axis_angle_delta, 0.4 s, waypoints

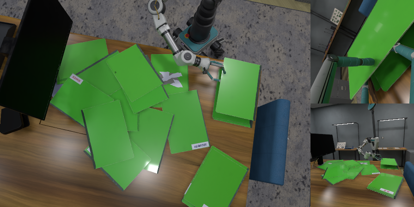R 291 452 85, -58 77 -26, 16 -20 -97, 65, tips 0 24 184, 34 32 199, -35 30 200. Base. Camera 994 561 1418, -17 -18 -97, -76 65 1

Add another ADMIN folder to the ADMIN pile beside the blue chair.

position: -0.1 0.1 -3.7; rotation: -0.76 -0.64 0.04 2.0; gripper: 6.5; thumb: 0.0 1.5 -1.1; index: 0.0 -1.2 0.0; middle: 0.1 -1.1 0.0
base: 0.0 0.0 0.0
